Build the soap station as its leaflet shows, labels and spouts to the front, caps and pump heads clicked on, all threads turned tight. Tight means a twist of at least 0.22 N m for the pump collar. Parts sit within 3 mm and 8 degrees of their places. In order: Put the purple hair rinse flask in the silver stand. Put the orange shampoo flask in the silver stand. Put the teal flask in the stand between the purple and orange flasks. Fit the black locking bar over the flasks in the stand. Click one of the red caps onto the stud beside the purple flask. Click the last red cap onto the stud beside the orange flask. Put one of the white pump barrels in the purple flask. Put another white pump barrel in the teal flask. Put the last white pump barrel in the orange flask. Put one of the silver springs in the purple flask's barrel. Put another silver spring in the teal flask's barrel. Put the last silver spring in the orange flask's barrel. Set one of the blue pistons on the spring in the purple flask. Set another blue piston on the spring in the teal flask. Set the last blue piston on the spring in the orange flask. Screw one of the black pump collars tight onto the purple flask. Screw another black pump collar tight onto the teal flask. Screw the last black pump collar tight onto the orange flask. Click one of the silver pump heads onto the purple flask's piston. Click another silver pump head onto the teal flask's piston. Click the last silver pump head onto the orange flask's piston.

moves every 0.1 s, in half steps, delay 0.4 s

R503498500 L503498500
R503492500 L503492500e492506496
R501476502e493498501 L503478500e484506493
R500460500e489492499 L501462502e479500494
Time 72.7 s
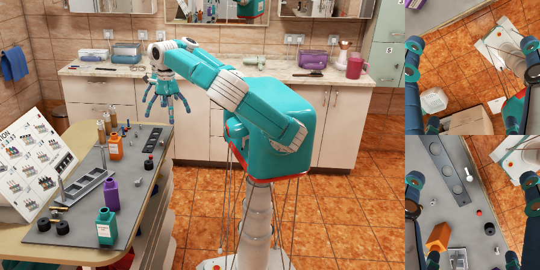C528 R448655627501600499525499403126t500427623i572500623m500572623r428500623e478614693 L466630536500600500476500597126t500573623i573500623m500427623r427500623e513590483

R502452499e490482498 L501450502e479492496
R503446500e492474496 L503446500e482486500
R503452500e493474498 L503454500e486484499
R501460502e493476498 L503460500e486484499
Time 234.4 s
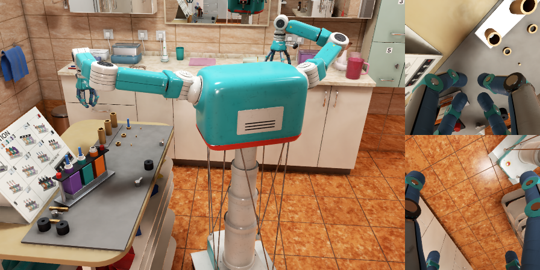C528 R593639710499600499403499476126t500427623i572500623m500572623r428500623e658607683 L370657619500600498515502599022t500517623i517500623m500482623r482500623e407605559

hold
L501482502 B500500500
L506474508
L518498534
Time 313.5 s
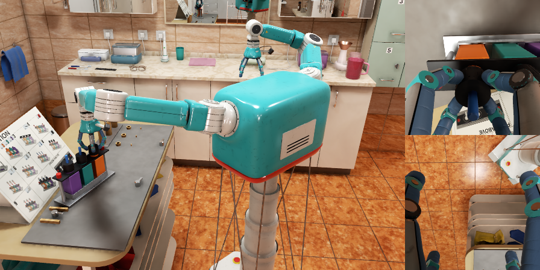C528 R555639675499600499423499436126t500427623i572500623m500572623r428500623e626607679 L388677558499600500527500404033t500523622i523500623m500476622r476500623e427608499

L502498499499608498500
L502498499499612498500
L502498499500610500500
L502498499500612500500
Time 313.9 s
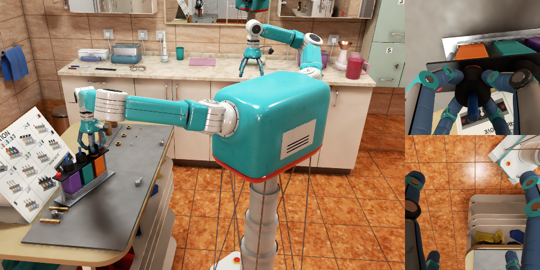C528 R555639675499600499423499436126t500427623i572500623m500572623r428500623e626607679 L388677558499600500512500401033t500523622i523500623m500477622r476500622e427608499

L502498499499612498500
L502498499499612498500e500498503
L502498499500612500500
L502498499500612500500
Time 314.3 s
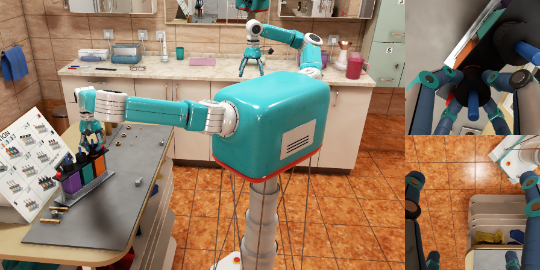C528 R555639675499600499423499436126t500427623i572500623m500572623r428500623e625607679 L388677558499600500436500423033t500523622i523500623m500477622r476500622e426609499

L502498499499610498500
L502498499499612498500
L502498499500612500500
L502498499502610499500
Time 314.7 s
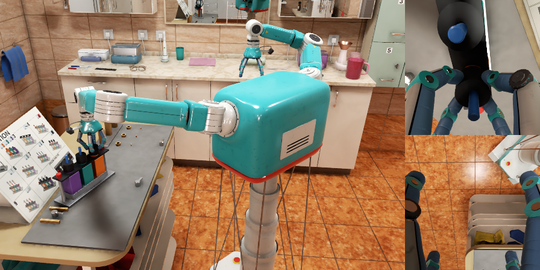C528 R555639675499600499423499436126t500427623i572500623m500572623r428500623e625607679 L388677558499600500400499496033t500523622i523500623m500477622r476500622e426609499

L502498499499612498500e500500503
L502498499499612498500
L503498500500610500500
L502500499500612500500
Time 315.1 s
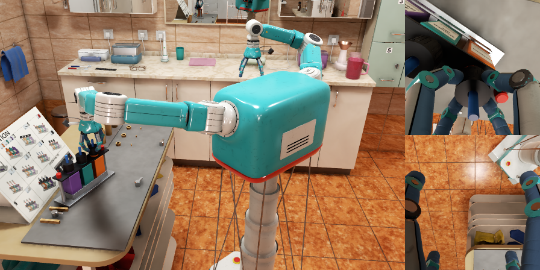C528 R555639675499600499423499436126t500427623i572500623m500572623r428500623e625607679 L388677558499600500430500572033t500523622i523500623m500477622r476500622e426610498

L502500499500612500500
L502498499499612498500
L502498499499610498500e502498499
L502500499500610500500
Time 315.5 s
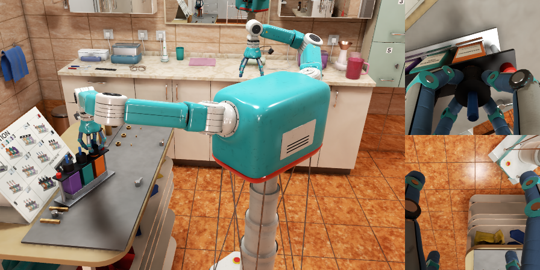C528 R555639675499600499423499436126t500427623i572500623m500572623r428500623e625607679 L388677558500600500506500600033t500523622i523500623m500477622r476500622e426611498

L502498499500612500500
L502498499499610498500
L502500499499612498500
L502500499499612498500
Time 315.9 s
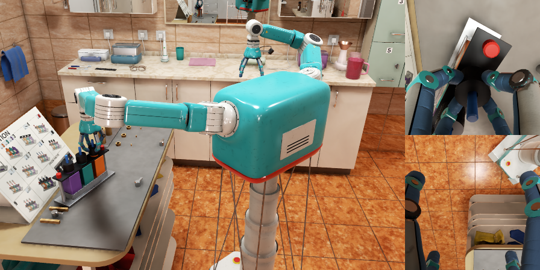C528 R555639675499600499423499436126t500427623i572500623m500572623r428500623e625607679 L388677558500600500578500562033t500523622i523500623m500477622r476500622e426612498

L502498499500612500500e500498500
L502500499500604500500t500488495i482500492m500518492r518500492
L502498499500566500500t500496499i493500498m500506498r507500498
Lt500501500i501500500m500499500r499500500
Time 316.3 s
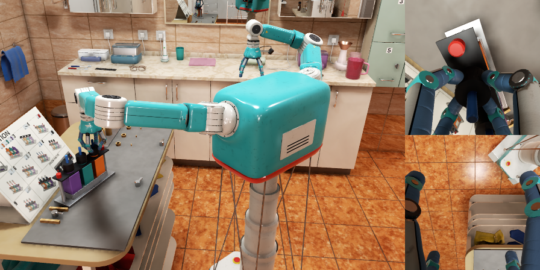C528 R555639675499600499423499436126t500427623i572500623m500572623r428500623e625607679 L388678558499600500599500484033t500523622i523500623m500477622r476500622e426613498

Lt500502500i502500500m500498500r498500500
Lt500503500i503500500m500497500r497500500
hold
Lt500502500i502500500
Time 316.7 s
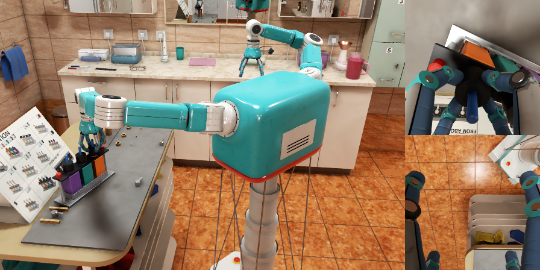C528 R556639675499600499423499436126t500427623i572500623m500572623r428500623e625607679 L388678558499600500565501424034t500523622i523500623m500476622r476500623e426613497

hold
Li502500500
Lt500501500i502500500m500499500r499500500
L502496499500498500500i502500500
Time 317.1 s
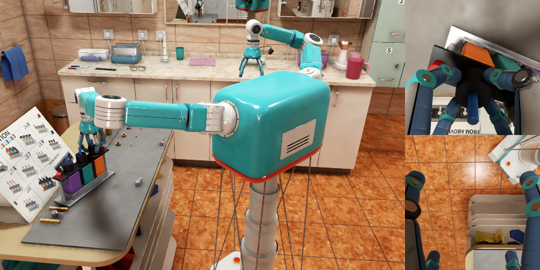C528 R555639675499600499423499436126t500427623i572500623m500572623r428500623e625607679 L388678558499600500564500423041t500527623i526500623m500473623r472500623e426613497

L502492499500482500500t500501500m500498500
L500488500500458500500t500501500i501500500
L499488498500428500500
L502490499500404500500
L502494499501394502500
L502496499501390502500
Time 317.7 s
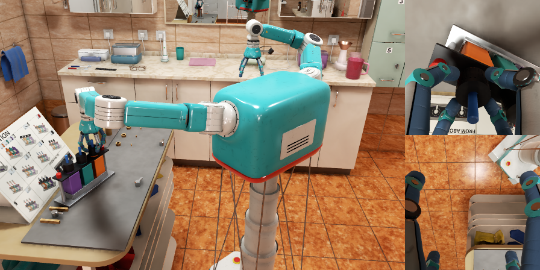C528 R555639675499600499423499436126t500427623i572500623m500572623r428500623e626607679 L388677558499600500571500430043t500528623i529500623m500471623r471500623e426613497

L502496499501390502500e501492502
L502496499500392500500
L502498499500390500500
L500498497501390502500
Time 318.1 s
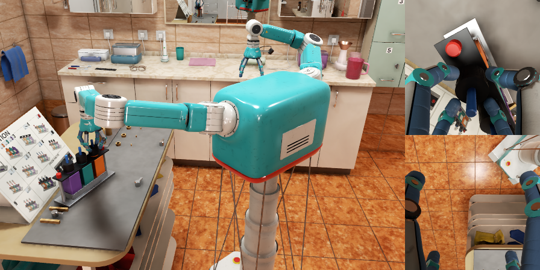C528 R555639675499600499423499436126t500427623i572500623m500572623r428500623e626607679 L388676558499600500600501494045t500529623i529500623m500471623r471500623e426612498

L499498498501390502500
L502498499500390500500
L502502499500390500500e501494502
L502504499501394502500t500497500i496500500m500503500r504500500
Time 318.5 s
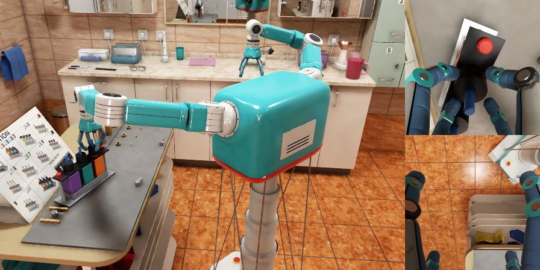C528 R555639675499600499423499436126t500427623i572500623m500572623r428500623e625607679 L388676558500600500572500569045t500529623i529500623m500471623r471500623e426611498

L502504499501418502500t500496500i495500500m500504500r505500500
L502506499500444500500
L502504499500470500500t500496500i495500500m500504500r505500500
L502500499500498500500t500496500i501500500m500504500r505500500
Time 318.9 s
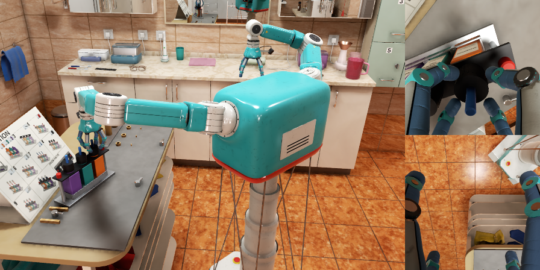C528 R555639675499600499423499436126t500427623i572500623m500572623r428500623e625607679 L388676558500600500498500600045t500529623i529500623m500471623r471500623e426611498

L502498499500544500500t500496500i501500500m500499500r501500500
L502498499500584500500t500497499i492500497m500505498r506500498
L500500497500602500500t500491496i482500493m500515494r514500493
L500500497500604500500t500489495i479500491m500519492r518500492e500496503
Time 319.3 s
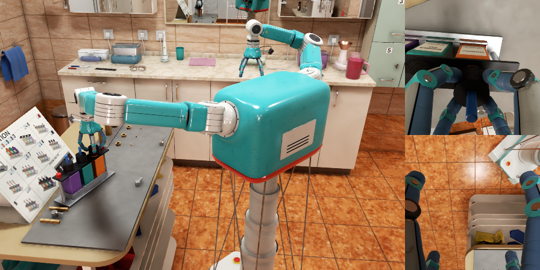C528 R555639675499600499423499436126t500427623i572500623m500572623r428500623e625607679 L388678558500600500464500593037t500524623i525500624m500474623r476500623e426611498

L502498499500604500500i481500492
L502498499500604500500m500517493
L500498497499604498500
L500498500499604498500
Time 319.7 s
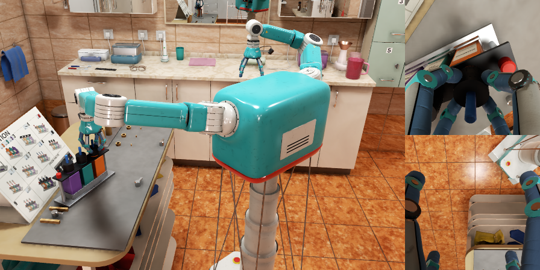C528 R555639675499600499423499436126t500427623i572500623m500572623r428500623e625607679 L388678558500600500524500597034t500523623i524500623m500475622r477500623e426612498

L500498500500606500500t500489495i481500492m500518493r518500492
L502498499500600500500t500488494i478500490m500520491r520500490
L503498500500564500500t500486493i476500488m500522489r522500488
L503498500500524500500t500485493m500523489r524500488
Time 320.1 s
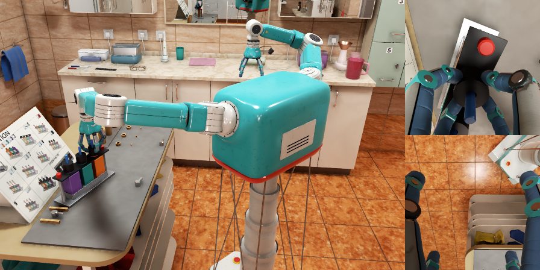C528 R555639675499600499423499436126t500427623i572500623m500572623r428500623e625607679 L388678558500600500585500552034t500522623i524500623m500475622r478500623e426611498

hold
hold
Lt500489495i481500492m500518492r518500492
Lt500496499i493500498m500506498r506500498
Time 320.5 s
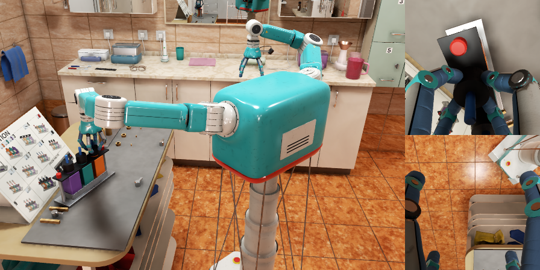C528 R555639675499600499423499436126t500427623i572500623m500572623r428500623e625607679 L388678558499600500600501500033t500522622i524500623m500476622r478500622e426613498

Lt500501500i501500500m500499500r499500500
Lt500502500i502500500m500498500r498500500
Lt500503500i503500500m500497500r497500500
Lt500504500i504500500m500497500r497500500
Lr497500500
hold
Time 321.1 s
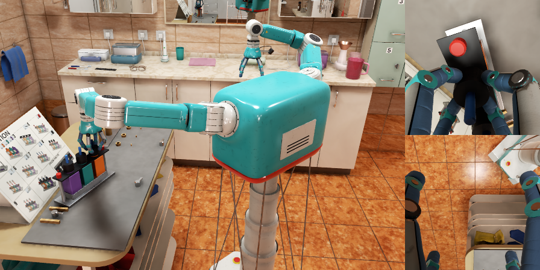C528 R555639675499600499423499436126t500427623i572500623m500572623r428500623e625607679 L388678558500600500600500499036t500523623i525500623m500474623r476500623e426613498

Lt500502500r497500500
Lt500502500i501500500
L499494498
L500480500t500502500
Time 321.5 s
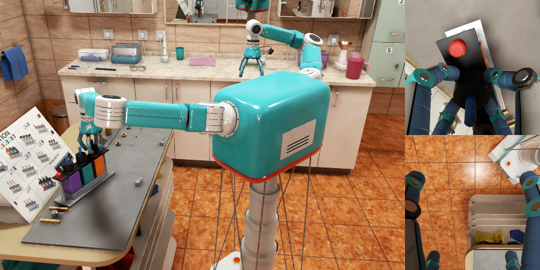C528 R555639675499600499423499436126t500427623i572500623m500572623r428500623e625607679 L388678558500600500600500498043t500527623i529500623m500471623r473500623e426613498

L502462499
L500436497m500499500
L498420491500492500500t500497500i496500500m500504500r504500500
L486434465500460500500i495500500r505500500
L474456433500426500500t500496500i495500500
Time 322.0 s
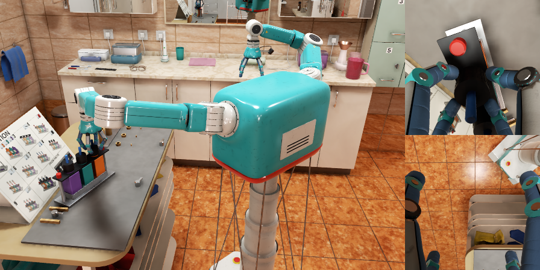C528 R555639675499600499423499436126t500427623i572500623m500572623r428500623e625607679 L388677558500600500600500498045t500529623i530500623m500470623r470500623e426612498

L466478414500404500500t500496500i496500500m500504500r504500500
L465494410500400500500t500499500i497500499r503500499e517488460
L464500408500396500500t500494498i489500496m500510496r511500496
L463498411500398500500t500499500i497500499m500502499r503500499
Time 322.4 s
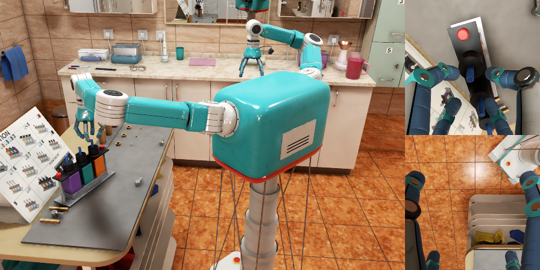C528 R556639675499600499423499436126t500427623i572500623m500572623r428500623e625607679 L387663555499600500599501510042t500528623i528500623m500472623r473500623e428608495

L465500410500398500500t500494498i492500497m500508497r508500497
L465500410498398501500t500502501i502500501m500498501r498500501
L463500411498398501500t500501501i505500502m500496502r495500502
L462502410498396501500
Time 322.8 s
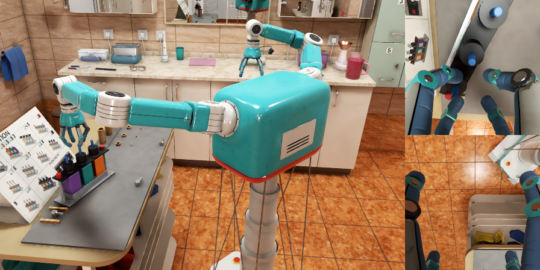C528 R555639675499600499423499436126t500427623i572500623m500572623r428500623e625607679 L379660536500600500566500575034t500525622i522500622m500477622r478500622e431606486

L465514413498400501500t500501501
L471532423500412503500
L482566450501444502500
L494600479500480500500
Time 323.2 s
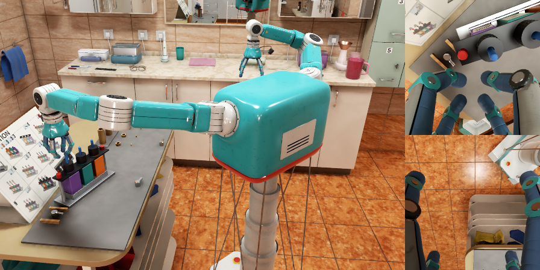C528 R556639675499600499423499436126t500427623i572500623m500572623r428500623e626607679 L371661516500600500494500600030t500523622i520500622m500480621r481500621e434606481

L500614497
L501614502e487530519
L502606499
L500588500
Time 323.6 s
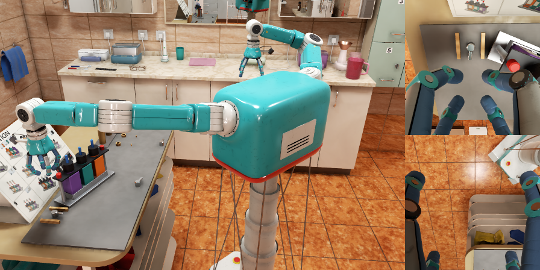C528 R556639675499600499423499436126t500427623i572500623m500572623r428500623e626607679 L365669501500600501437500577034t500524623i523500623m500476623r477500623e433609480

L502566499
L502542499
L502518499
hold
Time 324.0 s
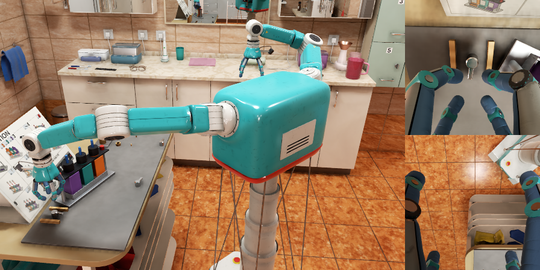C528 R555639675499600499423499436126t500427623i572500623m500572623r428500623e625607679 L364694500501600500436500577034t500524623i524500623m500476623r477500623e430616484

hold
hold
L499502498500486500500
L496510498500476500500
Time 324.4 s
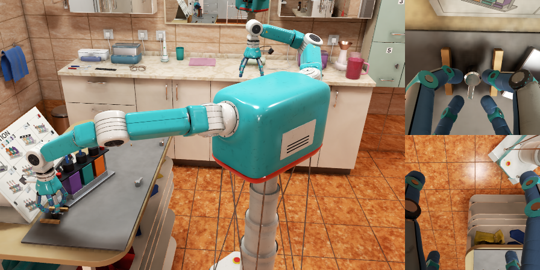C528 R555639675499600499423499436126t500427623i572500623m500572623r428500623e625607679 L365705500501600500436500577034t500524623i524500623m500476623r477500623e428622486

L497522500500482500500
L499528498t500496500i496500500m500504500r504500500
L502520499t500495500i495500500
L502506499t500495500m500504500r505500500
Lt500495500i495500500m500505500r505500500
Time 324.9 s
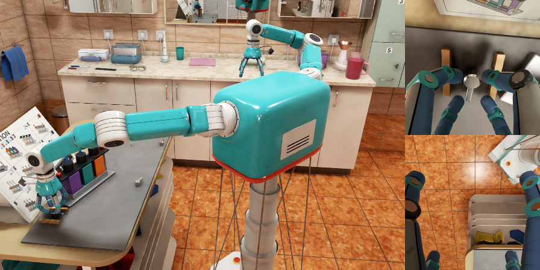C528 R556639675499600499423499436126t500427623i572500623m500572623r428500623e625607679 L364706500501600500429500571034t500524623i524500623m500476623r477500623e428623487

Lt500495500i495500500m500505500r505500500
Lt500495500i495500500m500505500r505500500
Lt500495500i495500500m500505500r505500500
Lt500499499i498500499m500502499r502500499
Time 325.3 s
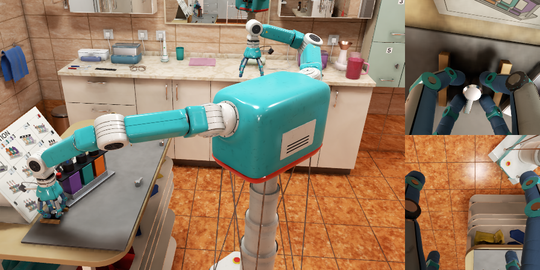C528 R555639675499600499423499436126t500427623i572500623m500572623r428500623e625607679 L364711500501600500427500568027t500519623i520500623m500480623r480500623e427626489

Lt500492496i489500494m500512494r511500494
L502496499t500486491i479500487m500521487r520500487
L502480499t500482489i475500484m500525484r525500484
L500460500
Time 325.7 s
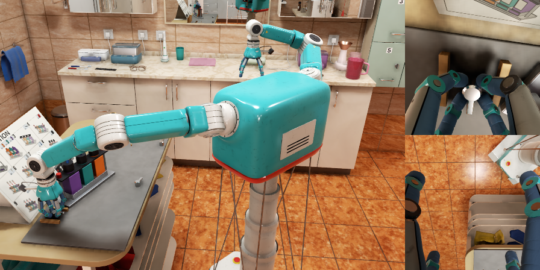C528 R556639675499600499423499436126t500427623i572500623m500572623r428500623e625607679 L364711500500600500427500568019t500515624i516500624m500483624r484500624e427625489

L500432500
L500408500500496500500
L502392506500478500500
L507390515500456500500
